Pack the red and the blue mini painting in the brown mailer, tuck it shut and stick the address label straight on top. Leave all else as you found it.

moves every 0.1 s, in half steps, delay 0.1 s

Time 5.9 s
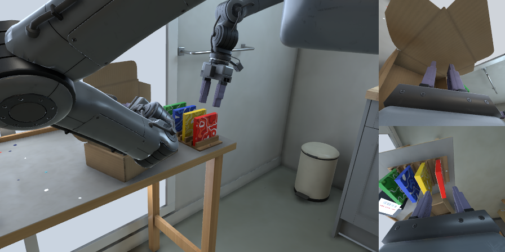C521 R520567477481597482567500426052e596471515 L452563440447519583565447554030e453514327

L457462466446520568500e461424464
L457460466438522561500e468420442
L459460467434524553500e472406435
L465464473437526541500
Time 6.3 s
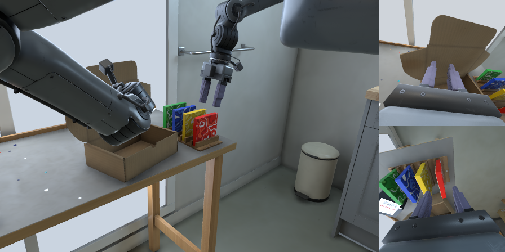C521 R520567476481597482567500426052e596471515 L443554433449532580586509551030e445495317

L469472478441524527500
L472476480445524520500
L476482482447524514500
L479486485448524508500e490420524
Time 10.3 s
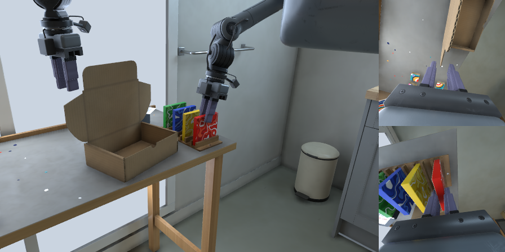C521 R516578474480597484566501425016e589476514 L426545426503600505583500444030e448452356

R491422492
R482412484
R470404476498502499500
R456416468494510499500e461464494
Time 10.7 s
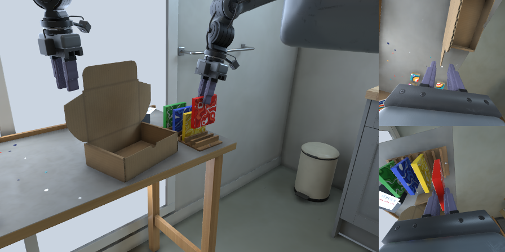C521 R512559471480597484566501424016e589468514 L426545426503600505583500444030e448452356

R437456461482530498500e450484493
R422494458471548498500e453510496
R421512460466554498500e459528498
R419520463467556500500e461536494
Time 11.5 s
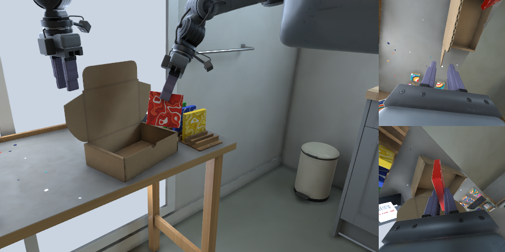C521 R479560454462585463499460408016e570479510 L426545426503600505583500444030e448453356

R422524463467556500500
R423522464467556500500e472552480
R427522466469554500500e467546477
R440518475475542499500
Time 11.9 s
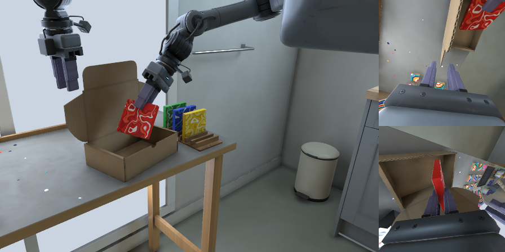C521 R462565445447576462463440429016e562490506 L426545426503600505583500444030e448453356

R471510489486522500500
hold
R501500503
hold
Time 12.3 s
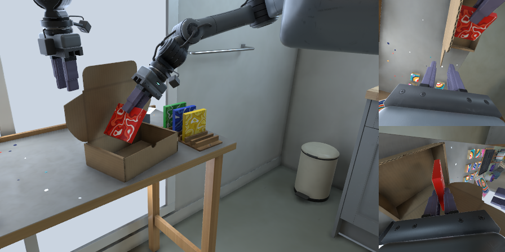C521 R459566444444574463457435437016e561493504 L426545426503600505583500444030e448453356

hold
R498526496496500502500
R495550492492500505500
R494564487490500508500
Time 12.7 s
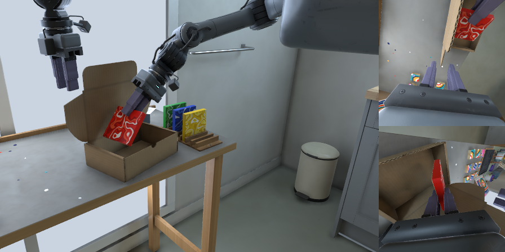C521 R458571443443572461458433439016e561497503 L426545426503600505583500444030e448453356

R493564489489500510500
R495556492491500506500e502536485
R498542496492500505500e499524487
R497530501495500504500
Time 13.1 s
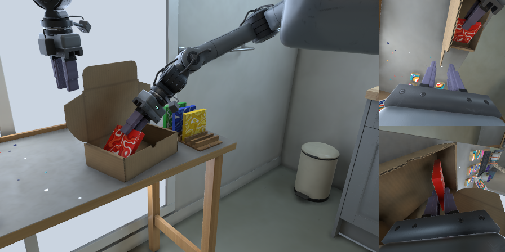C521 R457583441439566456462427444016e562506500 L426545426503600505583500444030e448453356

R502526501
R500514500499500502500
R500504500
hold
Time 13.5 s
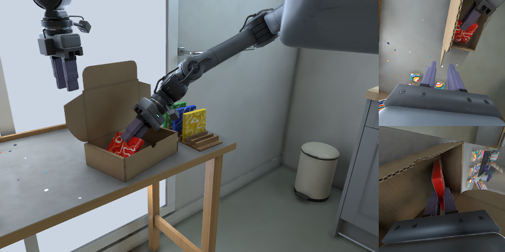C521 R457587441438565455463426444016e562508499 L426545426503600505583500444030e448453356

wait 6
R497500501500500500536
hold
hold
hold
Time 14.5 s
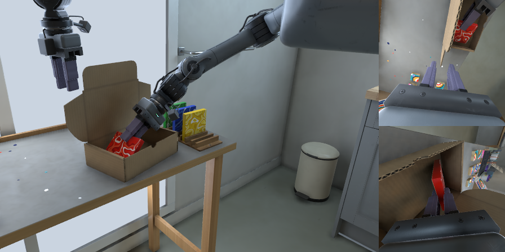C521 R456587441438565455463426444026e562508499 L426545426503600505583500444030e448453356

hold
hold
hold
hold
R504510505506500494500
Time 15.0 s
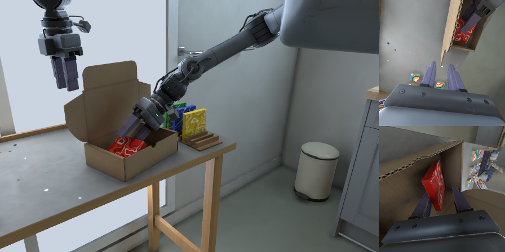C521 R456587441438565455463426444052e562508499 L426545426503600505583500444030e448453356

R508522510513500491500
R509524513515500491500
R509526513516500489500
R509524513516500489500
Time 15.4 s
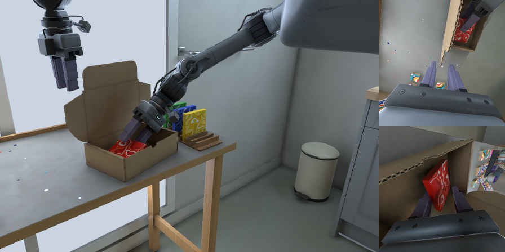C521 R458591443442571460459432439052e560507498 L426545426503600505583500444030e448453356

R510520514514500490500
R513512517510500492500
R512498522508500495500e499482509
R513472520505500496500
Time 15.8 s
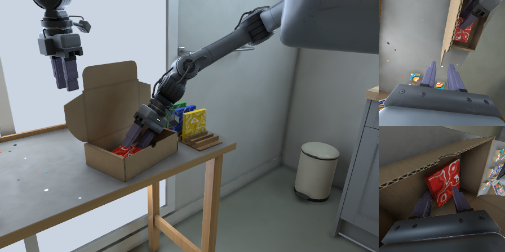C521 R461595447448579468454443432052e558505498 L426545426503600505583500444030e448453356

R512448519505500496500
R517430522507498497500
R523424531510492499500
R542436550522468499500e526434533
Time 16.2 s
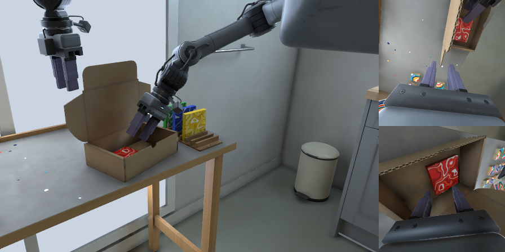C521 R464583452450582472454447429052e562496504 L426545426503600505583500444030e448453356

R562456570533444500500e535426534
R573468583538432500500e539432529
R576476585538428500500e542438524
R574478586535426501500e542446519
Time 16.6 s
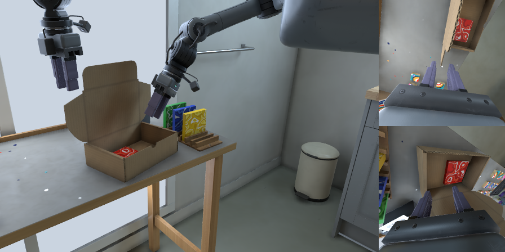C521 R478573468461588474490468406052e571481511 L426545426503600505583500444030e448453356

R572478588533424500500e538448514
R572482588532424499500e533450511
R566484586530428497500
R554490572523442498500
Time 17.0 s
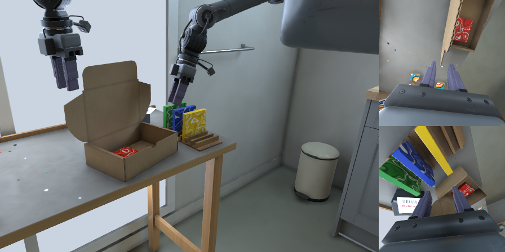C521 R494568487474594479544492411052e579470513 L426545426503600505583500444030e448453356

R538492552515458498500
R521498527510476499500
R506500509
hold
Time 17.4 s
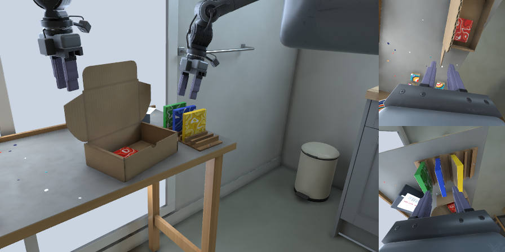C521 R501567497480596482567500426052e582468514 L426545426503600505583500444030e448453356

hold
R495520497500500500496
R493540493
R492548490
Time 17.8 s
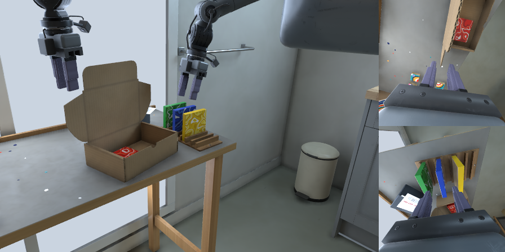C521 R500570496480597483567500426052e580470513 L426545426503600505583500444030e448453356

R491544492
R491542492502500501496e476518497
R493538493e479514496
R496522495500500500496
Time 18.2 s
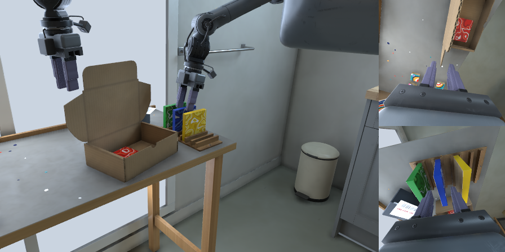C521 R498580494480597483567500426044e575474512 L426545426503600505583500444030e448453356

R500508500
R500500500500500500496
hold
R500500500500500500496
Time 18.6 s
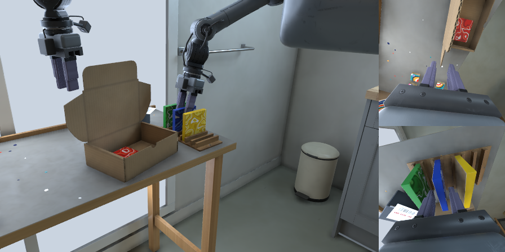C521 R498582494481597483567500426036e575474512 L426545426503600505583500444030e448453356

hold
R500500500500500500496
hold
R500500500500500500496
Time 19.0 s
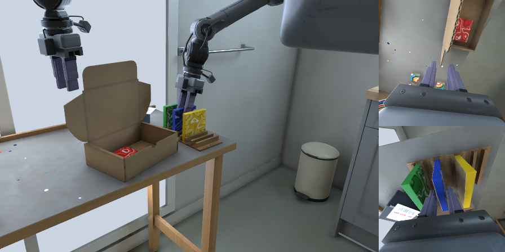C521 R498582494480597483567500426028e575475512 L426545426503600505583500444030e448453356

hold
R500500500500500500496
hold
R500500500500500500496
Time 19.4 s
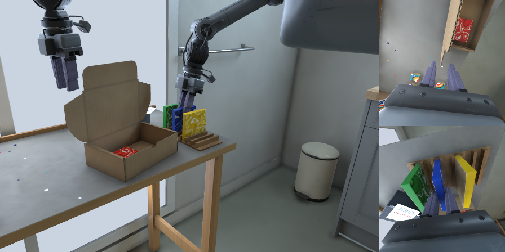C521 R498582494480597483567500426020e575475512 L426545426503600505583500444030e448453356

hold
R501488498500500500496
R500462500
R494434499
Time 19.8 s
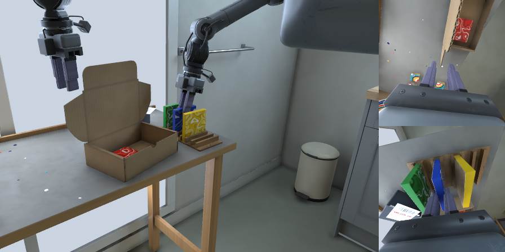C521 R498579494481597483567500426016e576473512 L426545426503600505583500444030e448453356

R488418493
R478410482e497454498
R470404472498502499500e487454494
R460422458491514499500e478468493
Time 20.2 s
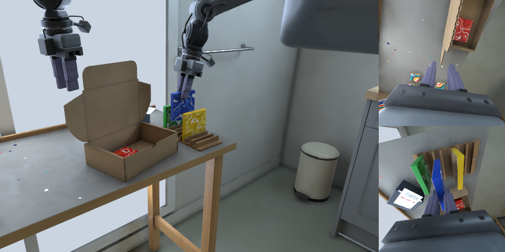C521 R495561491480597483567501425016e576464512 L426545426503600505583500444030e448453356

R452464441478536498500
R447498434471550498500
R450518433468554499500
R450520433466556498500
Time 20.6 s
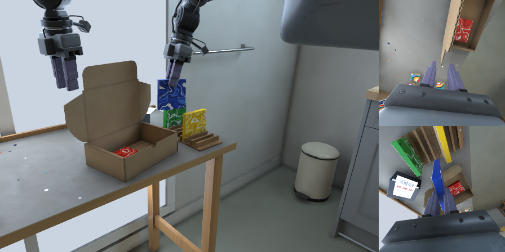C521 R484555478475593473543486411016e570468511 L426545426503600505583500444030e448452356

R450522433466556498500
R449522435468556499500e485546493
R451522434467556500500e490548494
R451522434465556499500e489554491
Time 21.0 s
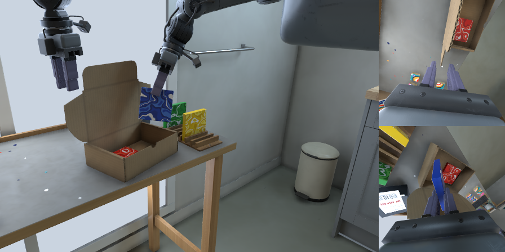C521 R473560463463586464502462408016e566479509 L426545426503600505583500444030e448453356

R451522434466556498500e485558486
R450520436468556499500e483558482
R454520441469552500500e484556480
R468516457477538500500e486540484
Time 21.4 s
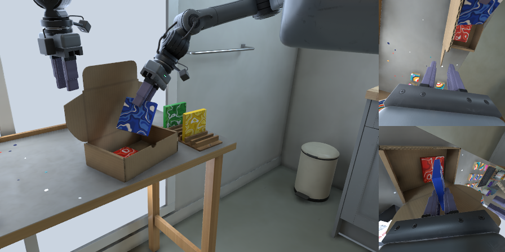C521 R462564449448577462465441427016e563491506 L426545426503600505583500444030e448453356

R485506479
hold
R501500503500500500500
hold
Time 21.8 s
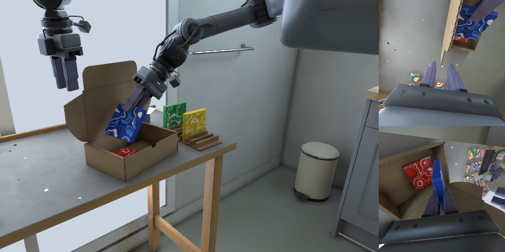C521 R459566445444574463457436437016e562493505 L426545426503600505583500444030e448453356

R498516496496500502500
R491542487491500506500
R490560482487500509500
R491560485487500509500
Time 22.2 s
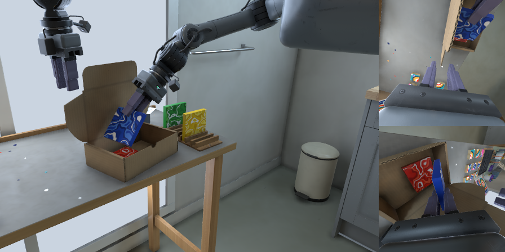C521 R458572443442571460459432440016e562500503 L426545426503600505583500444030e448453356

R494552491490500508500
R498540496494500506500e500524488
R500524500496500502500
R499508502
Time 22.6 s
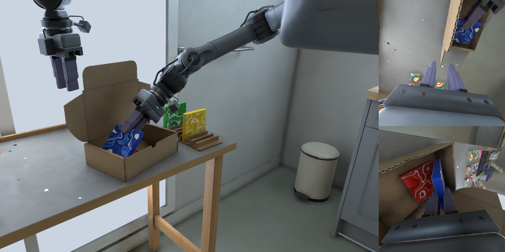C521 R457583441439565455462426444016e563506500 L426545426503600505583500444030e448453356

hold
hold
R500500500500500500536
hold
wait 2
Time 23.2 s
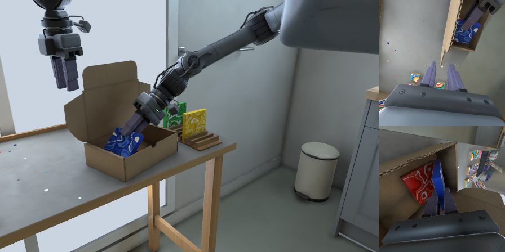C521 R457583441439565455462426445016e563506500 L426545426503600505583500444030e448453356

hold
hold
hold
hold
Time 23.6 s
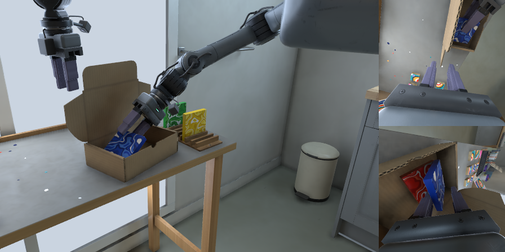C521 R457583441439565455462426445052e563506500 L426545426503600505583500444030e448453356

hold
hold
R503510507508500495500
R507522511514500492500
R509526513515500491500
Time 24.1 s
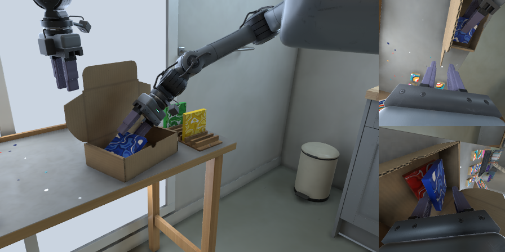C521 R457585443440569458460430441052e561506500 L426545426503600505583500444030e448453356

R509528513516500489500
R509526513516500489500
R510522514514500490500
R513512517510500492500
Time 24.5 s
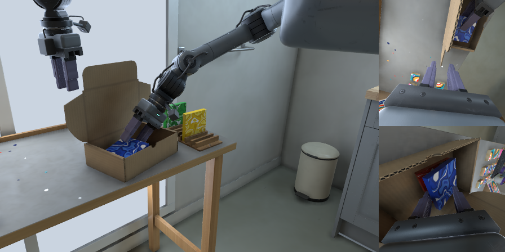C521 R460591446446578467455440434052e558505498 L426545426503600505583500444030e448453356

R513496520508500495500
R516468524508500495500e507468519
R517442525507498497500e515456526
R527422529511488505500e531446534
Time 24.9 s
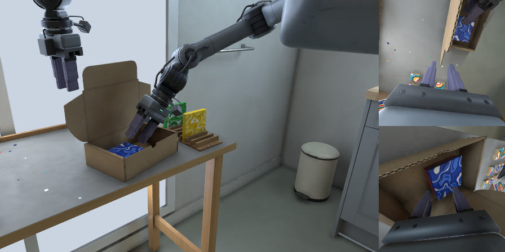C521 R463585451449581471454446430052e560499502 L426545426503600505583500444030e448453356

R541414533521474511500
R557414538535454520500
R563418539546436529500
R562430536552426530500
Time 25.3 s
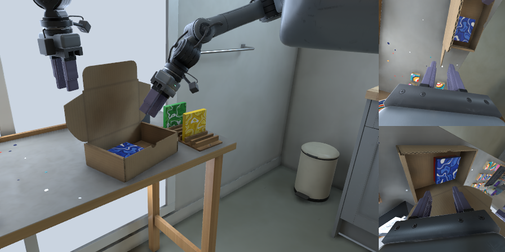C521 R474566459446580474488462408052e574485511 L426545426503600505583500444030e448453356

R555440532556424528500e564446519
R543450529556424523500e546446513
R534458528558424520500
R527466524558422517500
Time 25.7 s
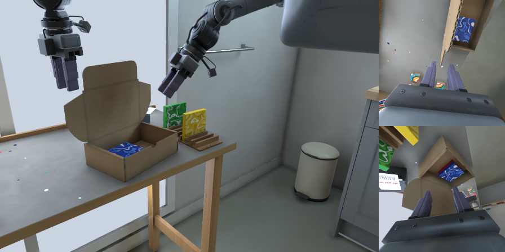C521 R485554466445580477547507412052e586474514 L426545426503600505583500444030e448453356

R521470523557422514500
R514474523556420512500
R510478522555418511500e492464497
R502482520554418508500e485462498
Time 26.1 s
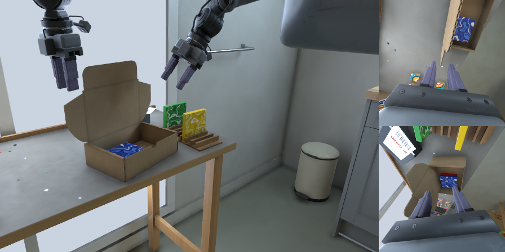C521 R488548470450584480584541465052e588467514 L426545426503600505583500444030e448453356

R499486521552418507500e477466495
R493488519550416503500e468466494
R488490519548414502500e459464491
R485494517545412500500e455466489
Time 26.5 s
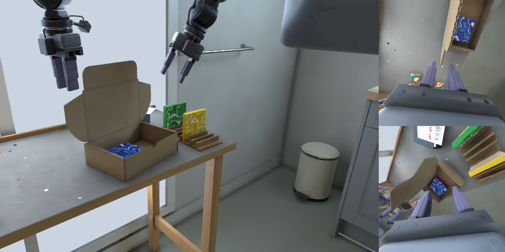C521 R487545475459590484581544539052e581459513 L426545426503600505583500444030e448452356

R482494517543412499500e453464485
R477494518539410498500e446464480
R474496519535408496500e442464476
R471498517534408495500e436462470
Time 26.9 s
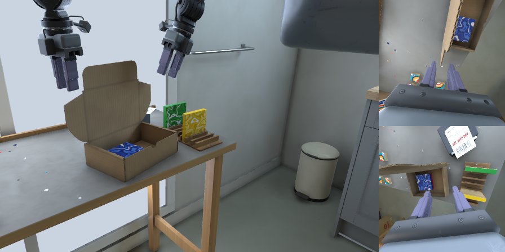C521 R482544479470595487534523591052e569451508 L426545426503600505583500444030e448453356

R468498518530408493500
R463498517527406491500
R462502519525406490500e424482455
R461502518521406489500e426490452
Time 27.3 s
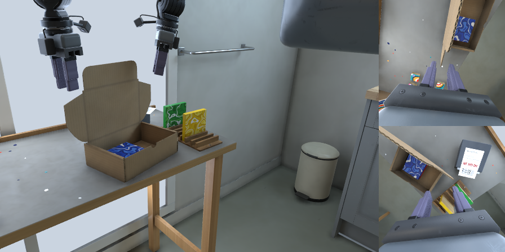C521 R475544483485598492465502594052e553445499 L426545426503600505583500444030e448453356

R459502517515410488500e426506452
R464500513511424490500e437516458
R473500509507444493500e455514467
R487502506505470496500e475506480
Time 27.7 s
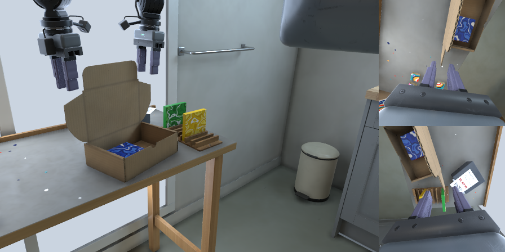C521 R467544486496600495420500560052e540447490 L426545426503600505583500444030e448453356

Re492504495
R500500500500498500500
hold
hold
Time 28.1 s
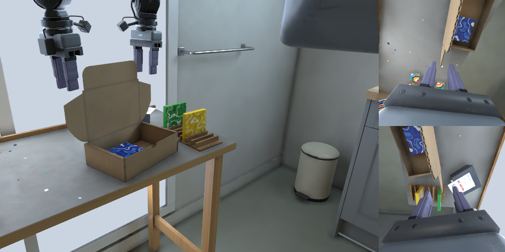C521 R466544486497600495417500556052e539447489 L426545426503600505583500444030e448453356

R501518498500502500466 L500518500498500499488
R501536498 L500534500
R501544498 L502542501
R499542497500502500500 L501542503
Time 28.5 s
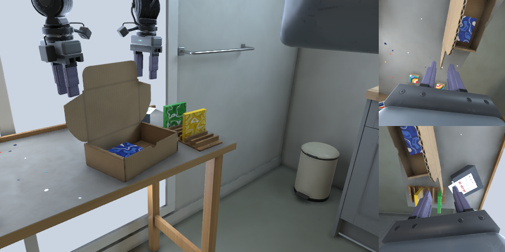C521 R466551486497600495418501557052e538451490 L426551426503600504583499444030e448456358

R499540497 L501542503
R499538497 L502536501
R500522500 L502522501
R500506500
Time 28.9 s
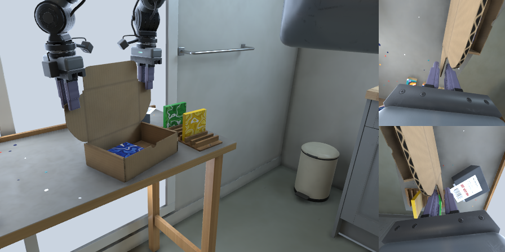C521 R466558485497600495418501557018e536456489 L426558426503600504583499444018e447460359

hold
hold
R500500500500500500496 L501500498500500500496
hold
hold
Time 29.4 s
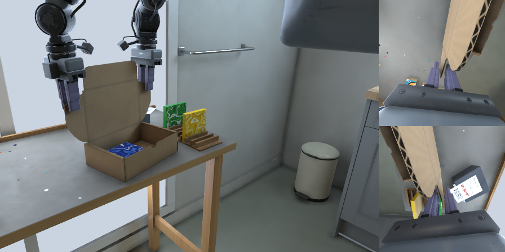C521 R466558485497600495418500557018e536456490 L426558426503600504583499444018e447460359

R500500500500500500496
L500500500500500500497
R500500500500500500497
L500500500500500500497
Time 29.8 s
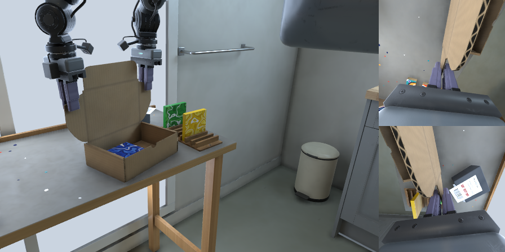C521 R466558485497600495418500557005e536456489 L426558427503600504583500444011e447460359

R500500500500500500497
L500500500500500500497
hold
hold
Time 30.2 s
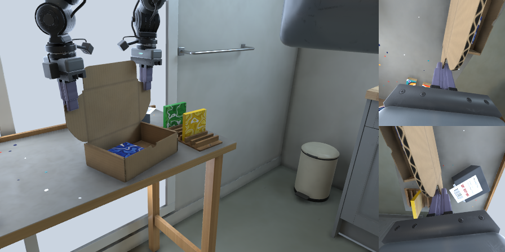C521 R466558485497600495418501557002e536456489 L426558426503600504583500444002e447460359

hold
R505500496500520500506 L504500498500480500500
R508500491500540500500 L510500495500460500506
R511500486502550501500 L516500493502450501500
R512500484500554500500 L520500494502444501500
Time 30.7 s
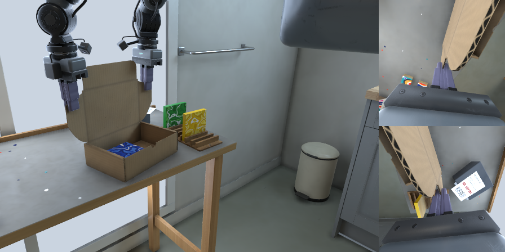C521 R468558484496600496431500572002e538457492 L428558426502600505592500461002e446462356

R512500481500558500500 L521500497500442500500
R509500482500558500500 L520500498501442498500
R507500481500558500500 L521500501503442499500
R507502478501558503500 L522500502502442501500
